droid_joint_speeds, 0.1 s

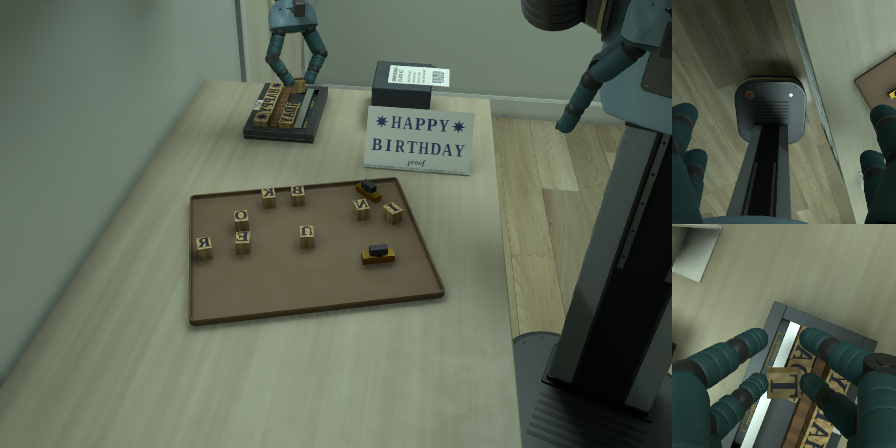R joints 54 136 -103 78 -29 73 148, 63 -654 103, 31 28 -91, 67 -74 0, 20, tips 19 -18 131, 19 18 131, -19 19 131, -19 -19 131. L joints 125 -1 -93 71 -56 98 -17, 404 -80 326, 0 0 -100, 0 -100 0, 112, tips 19 66 131, 19 -66 131, -19 -66 131, -19 66 131. Torso joints 648. Base. Camera 1010 -82 629, -70 -37 -61, -47 88 1

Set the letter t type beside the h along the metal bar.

[-0.29, -0.25, -0.42, -0.20, 0.75, -0.34, -0.06, 0.81, 0.000, 0.000, 0.000, 0.000, 0.000, 0.000, 0.000, 0.000, 0.000, 0.000, 0.000, 0.000, 0.00, 0.00, 0.00, 0.00, 0.00, 0.00, 0.00, 0.00, 0.000, 0.000, 0.000, 0.000, 0.000, 0.000, 0.000, 0.000, 0.000, 0.000, 0.000, 0.000, 0.000, 0.000, 0.000, 0.00]
